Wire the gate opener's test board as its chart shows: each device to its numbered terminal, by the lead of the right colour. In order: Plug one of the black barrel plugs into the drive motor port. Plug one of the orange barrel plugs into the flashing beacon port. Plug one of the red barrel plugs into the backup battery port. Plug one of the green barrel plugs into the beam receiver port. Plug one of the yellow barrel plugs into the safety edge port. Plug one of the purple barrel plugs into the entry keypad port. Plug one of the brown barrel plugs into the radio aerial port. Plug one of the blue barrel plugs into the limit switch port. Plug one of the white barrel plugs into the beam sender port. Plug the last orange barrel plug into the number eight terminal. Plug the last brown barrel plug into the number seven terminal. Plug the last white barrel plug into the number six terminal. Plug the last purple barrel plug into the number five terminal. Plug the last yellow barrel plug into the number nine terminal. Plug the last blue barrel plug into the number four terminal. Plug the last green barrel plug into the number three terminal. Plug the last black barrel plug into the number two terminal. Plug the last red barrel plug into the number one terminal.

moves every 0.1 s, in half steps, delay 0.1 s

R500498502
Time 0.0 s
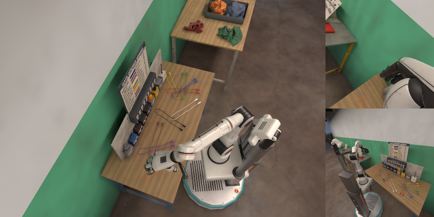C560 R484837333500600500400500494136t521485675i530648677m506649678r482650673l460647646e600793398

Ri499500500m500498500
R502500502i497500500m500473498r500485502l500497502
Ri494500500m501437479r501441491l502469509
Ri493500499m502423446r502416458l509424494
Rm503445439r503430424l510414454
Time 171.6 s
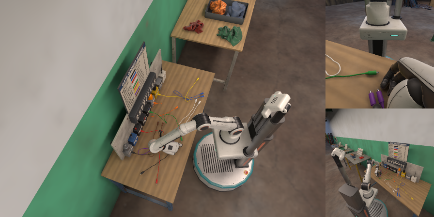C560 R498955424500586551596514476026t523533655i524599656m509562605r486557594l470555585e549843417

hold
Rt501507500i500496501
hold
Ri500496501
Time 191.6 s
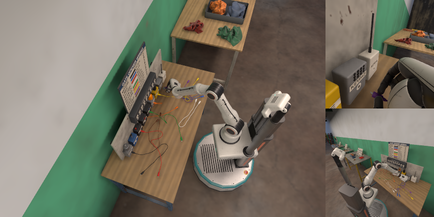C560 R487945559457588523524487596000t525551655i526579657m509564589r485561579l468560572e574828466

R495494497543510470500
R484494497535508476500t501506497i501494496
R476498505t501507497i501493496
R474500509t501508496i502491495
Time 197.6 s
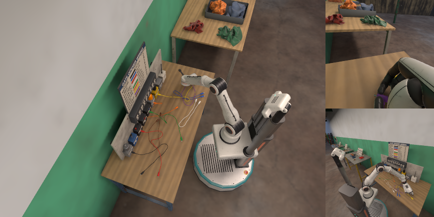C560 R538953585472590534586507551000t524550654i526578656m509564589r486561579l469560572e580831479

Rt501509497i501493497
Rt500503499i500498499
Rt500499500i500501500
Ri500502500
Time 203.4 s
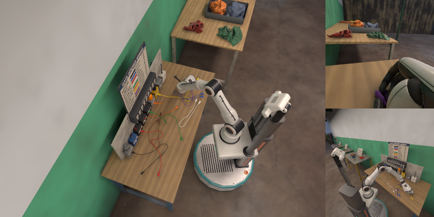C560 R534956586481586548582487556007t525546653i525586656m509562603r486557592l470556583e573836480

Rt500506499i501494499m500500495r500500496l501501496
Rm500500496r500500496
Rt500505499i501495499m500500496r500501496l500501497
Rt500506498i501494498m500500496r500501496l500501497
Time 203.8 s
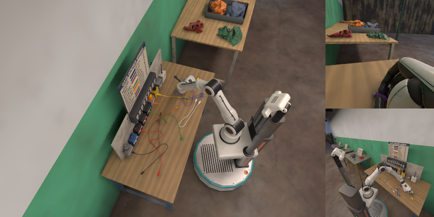C560 R534956586482586548582487555000t525550653i526580655m509561597r486557587l470557578e573836480

Rt500507498i501493498m500500496r500501496l500501497
Rm500501496r499501496l500501497
Rt501507498i501493497m500501497r499501497l500501497
Ri501492497m500502498r499502498l500501498
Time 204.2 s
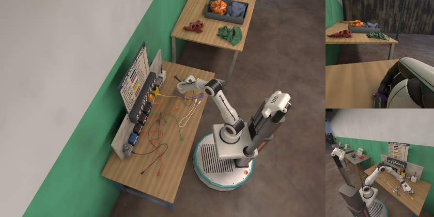C560 R534956586482586548582487555000t525551653i526580656m509562592r486558582l469558574e573836480

hold
hold
Rt501508497m500501499r500502499
hold
hold
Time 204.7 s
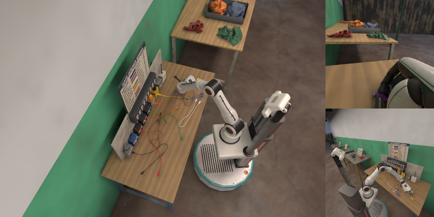C560 R534956586482586548582487555000t525551653i526579656m509564589r486561580l469559572e573836480

Rt501504498i501496498
Rt500499500i500499500m500499501r500499500
Ri500501500
Rt500498500i500502500
Rt500497500i500503500
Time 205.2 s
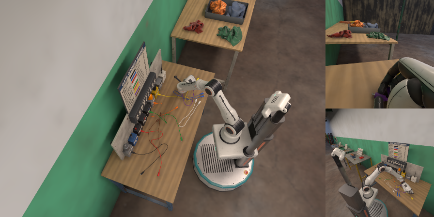C560 R534956586482586548582487555000t525550653i526580656m509563590r486560580l469559572e573836480

Rt500496500i500503500
Rt499493501i498507500m500499506r500500504l501498505
Rt499493502i499507500m500498510r500498505l500498504
Rt498493502i499504500m500498510r500496507l501497508
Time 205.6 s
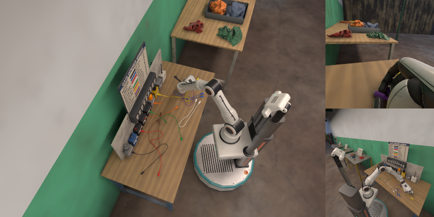C560 R534956586482586548582487555006t525547653i525586656m509562593r486560582l469558575e573836480

Rt498494503m499500508r500498508l500499505
R501498496m499500503l500500504
R503496495t498495503m500500503r500501505l500500502
R504496493m500501503r500500503l501500502
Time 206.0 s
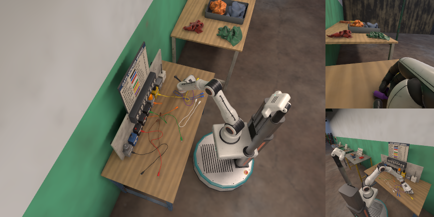C560 R534955586481586548582487555011t525542654i525589656m509561602r486557591l469557581e573836480

R505498493m500501503l501500502
R503504495t499499501r500500501l501500502
R503508496t499500500
Rt498501500l500499501
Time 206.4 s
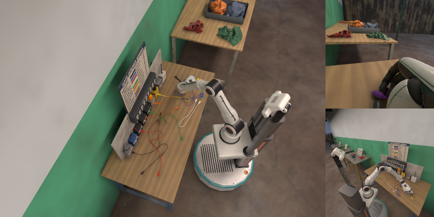C560 R534955585481586548582487555013t525541655i525589656m509562605r486557593l470556584e574835479

R502508498l500499501
Rt498501501
Rt498501501i500499501
Rt498501501
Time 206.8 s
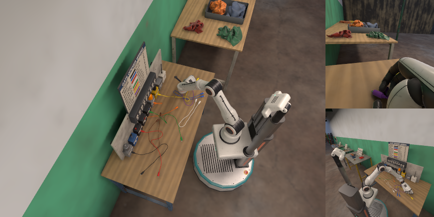C560 R534955585481586548582487556012t525542655i525589656m509562605r486557593l470555585e573835479

Rt499505500i501495500
Ri500494500
Rt499504500i500494500
Rt499502500i500495500
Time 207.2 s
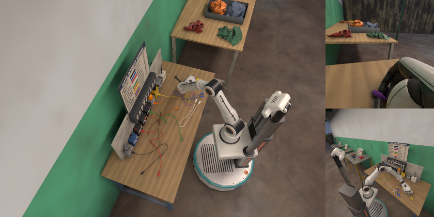C560 R534956585481586548582487556005t525547654i525584657m509562605r486557593l470555585e573835479

Rt499502500i500499499
Rt499500499i501497498l501500499
Rt499503498i501494496m500500496r500501496l501501497
Rt500507497i502490495r500500496l501501496
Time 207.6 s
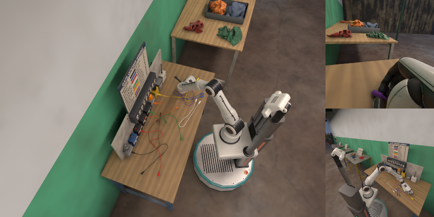C560 R534956585481586548582487555003t526548653i526582657m509562605r486557593l470555584e573835479

Rm500500495r500500496l501501496
Rm500500495r500500496l501501496
Rt500507499i501492497r500500496
Rm500500496r500501496l500501497
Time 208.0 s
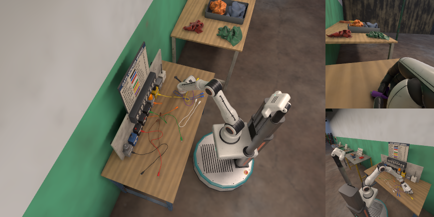C560 R534956585481586548582487555001t526549652i526580656m509562598r486557588l470557579e573836479

Rm500500496r499501496l500500497
hold
Rt500507498m500500496r499501496l500501497
Rm500500496l500501497
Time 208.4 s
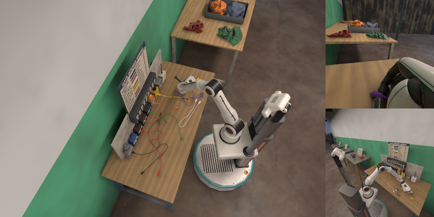C560 R534956585481586548582487555001t525549653i526580656m509562594r486558583l470557575e573836479

hold
Rm500502498r500502498l500501498
hold
hold
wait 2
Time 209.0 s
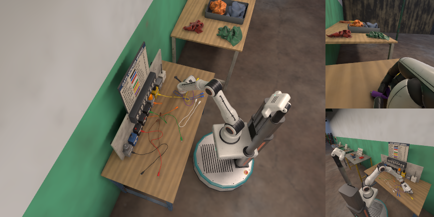C560 R534956585481586548582487555002t525549653i526580656m509564590r486560580l469559572e573836479

hold
R500486498502500500500t500509497i502490495m500500499r499501500
R498466498504500503500
R493438495505498507500t501508498r500501499
R488420487505494507500t501505499i501493497r500501499
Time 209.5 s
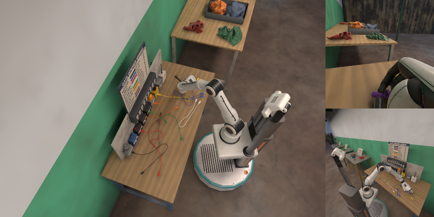C560 R534951585480585549582487555001t524549653i526580657m509564589r485561580l469559572e574834478

R473406472504484509500t502504499i501494497
R454406456502474511500
R434426442498464508500t502506498i502493496
R418458431493456505500t502507498i502492496
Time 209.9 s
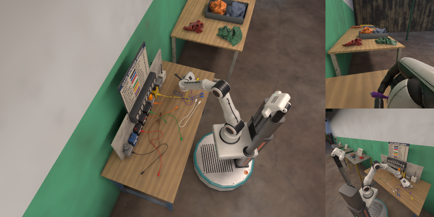C560 R525931578467581548574491567002t524549653i526580657m509564589r486561579l469559572e583823467

R410498431490454500500t502508497i502491495
R407530434488456498500t501509497i501490495
R411554447487460495500t502510497i502489494
R419564465489468496500i502489494
